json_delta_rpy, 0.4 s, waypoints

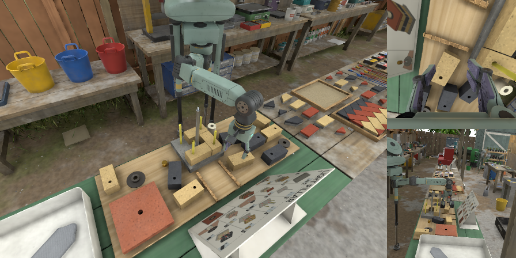R 855 58 122, 0 0 -100, -73 -68 0, 70. Base. Camera 1303 -182 715, -70 9 -70, 12 99 1

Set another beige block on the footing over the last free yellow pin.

{"arm": {"position": {"x": -4.0, "y": 29.1, "z": -24.3}, "rotation": {"roll": -0.1, "pitch": 0.0, "yaw": -26.9}}, "base": {"forward": 0.1, "left": -0.1, "turn_left": 0.0}}
